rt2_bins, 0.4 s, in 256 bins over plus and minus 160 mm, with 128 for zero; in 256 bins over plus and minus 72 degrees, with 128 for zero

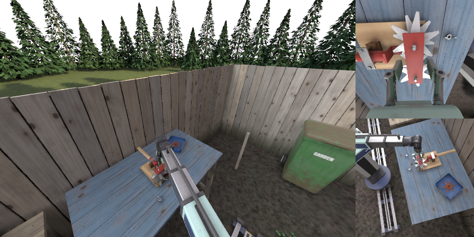R 588 438 122, 0 0 -100, -49 -87 0, 58. Base. Camera 43 192 840, 85 21 -48, 24 -97 0

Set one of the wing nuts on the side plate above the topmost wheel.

0 119 126 158 128 128 138 100 128 128 128
